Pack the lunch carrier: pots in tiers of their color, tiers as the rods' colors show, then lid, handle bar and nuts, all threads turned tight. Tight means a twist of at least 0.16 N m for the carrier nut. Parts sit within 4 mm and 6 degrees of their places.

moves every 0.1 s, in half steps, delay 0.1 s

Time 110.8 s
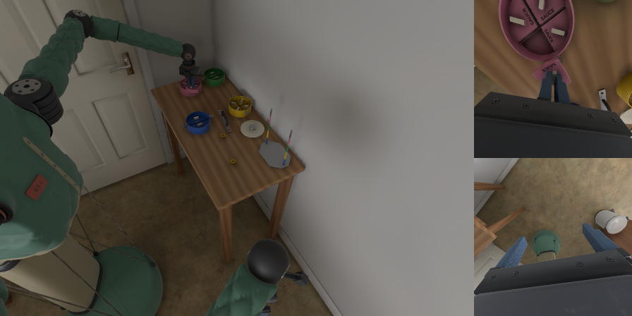C551 R515707300500600500505500400110e431668206 L436763595500600500596500471007e324659563

L468498544
L482498524
L491498508
L496496500
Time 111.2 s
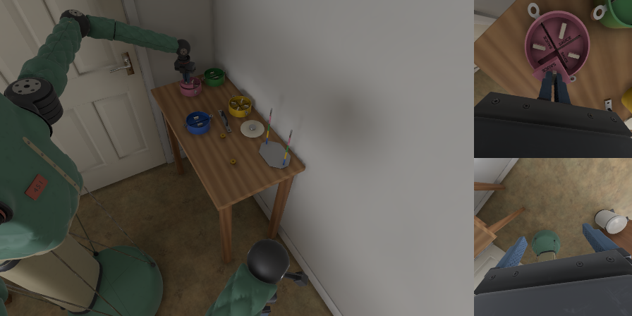C551 R515707300500600500505500400110e431668206 L430764604500600500596500471007e320658563

hold
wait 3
L500496496
L501494494
hold
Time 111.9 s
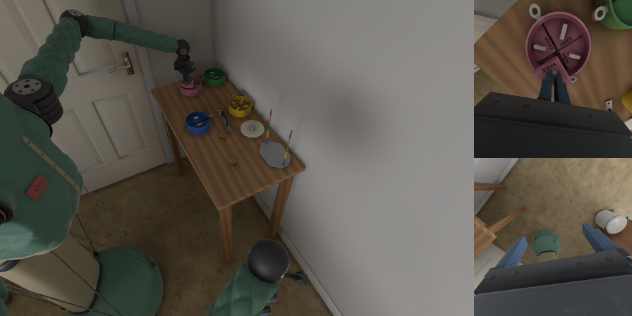C551 R515706300500600500505500400110e431668206 L430764604500600500596500471007e320658563

hold
L497496498
hold
L497500498500502500500
L497506498
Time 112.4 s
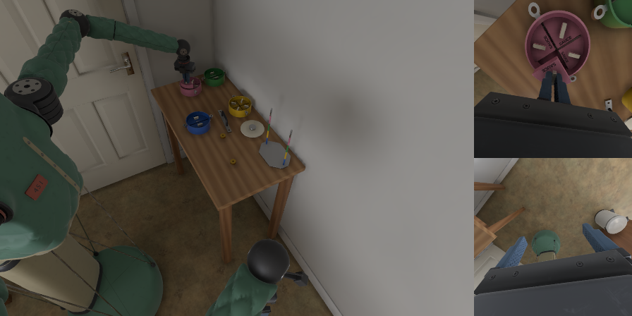C551 R515706300500600500505500400110e431668206 L430764604500600500596500471007e320658563

L498516499501502498500
L499526497
L499534497
L497538498
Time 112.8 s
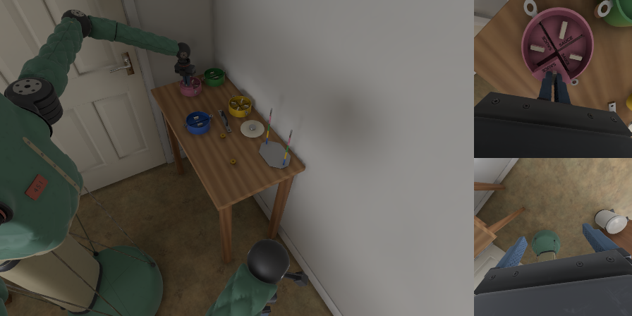C551 R515707300500600500505500400110e431668206 L430769604500600500595500470007e322658563

L497534498
L498524496
L499512497
hold
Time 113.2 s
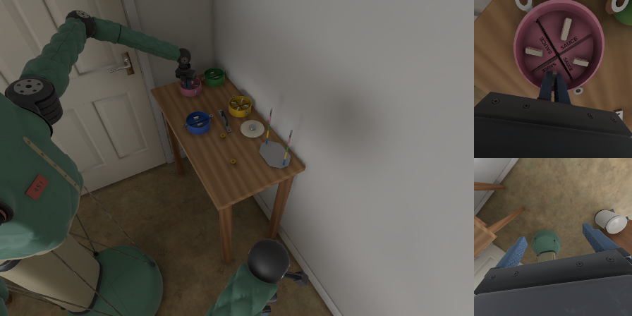C551 R515707300500600500505500400110e431668206 L430777604500600500595500470007e326659563

L497496498
hold
hold
L498498499500500500519
hold
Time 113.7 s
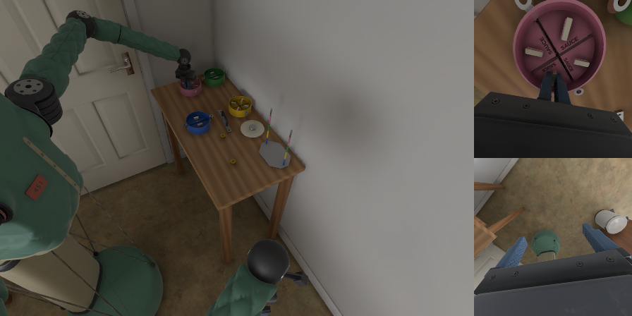C551 R515706300500600500505500400110e431668206 L430777604501600500595500470007e326659563

hold
hold
hold
hold
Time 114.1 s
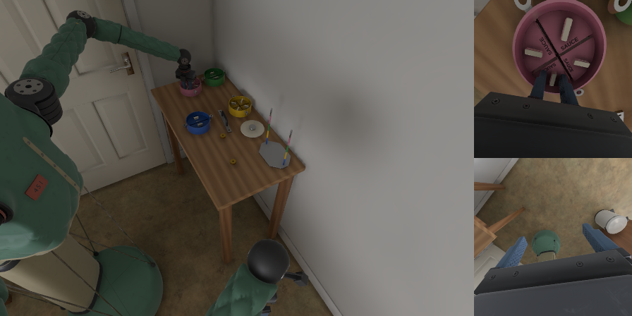C551 R515707300500600500505500400110e431668206 L430778604500600500595500470026e326659563

L498488496
L498478496
L500468493
L501458482500502500500
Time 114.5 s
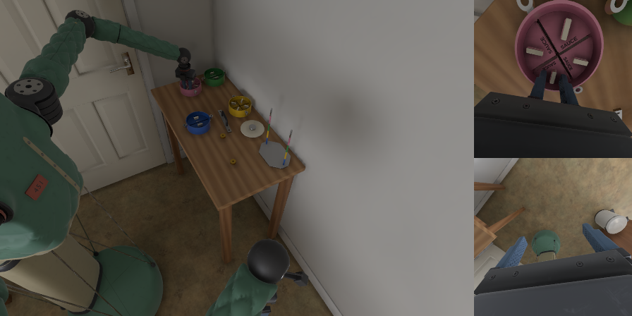C551 R515707300500600500505500400110e431668206 L430775604500600500595500470026e325659563

L507458460500512500494
L515472430500526500500
L521486408500538500500e510506499
L523494396500544500500e513510501
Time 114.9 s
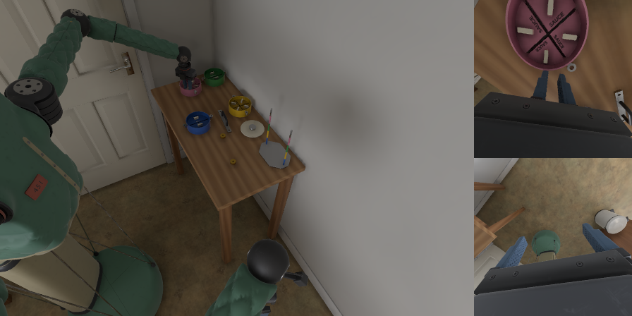C551 R515706300500600500505500400110e431668206 L432768592501600500590500457020e321658563

L524496394500546500500
L523496393500546500500
L523496393500544500500
L521496396500544500500
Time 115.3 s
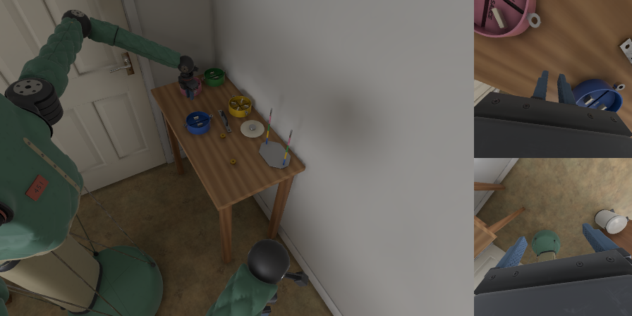C551 R515707300500600500505500400110e432669206 L438768570501600501570500429020e322659563

L520496405500540500500
L517496422498532499500
L513498441497520501500
L506498462499510502500
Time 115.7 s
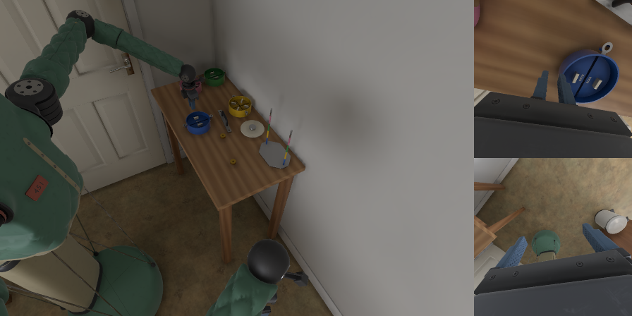C551 R515707300500600500505500400110e432668206 L442768551501600500549500413020e327659563

L503496479
hold
L498496496
hold
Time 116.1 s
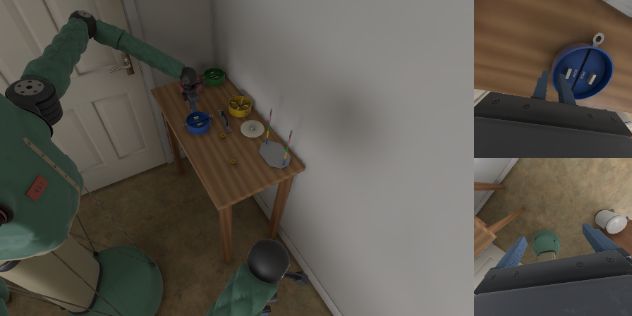C551 R515706300500600500505500400110e432668206 L443768547500600500546500411020e329659564

hold
L499504497
L499516497501500498500
L499528497
L498534499
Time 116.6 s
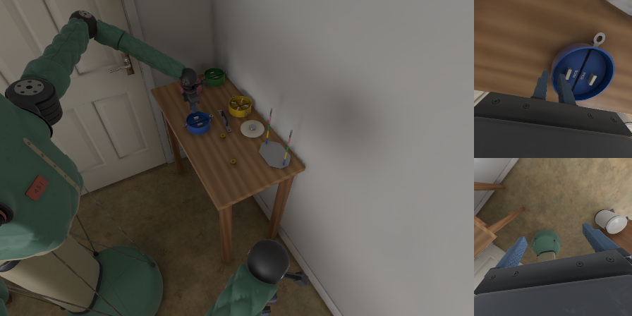C551 R515707300500600500505500400110e432668206 L443770547500600500546500411020e330659564

L498528499
L499516497
L499506497
hold
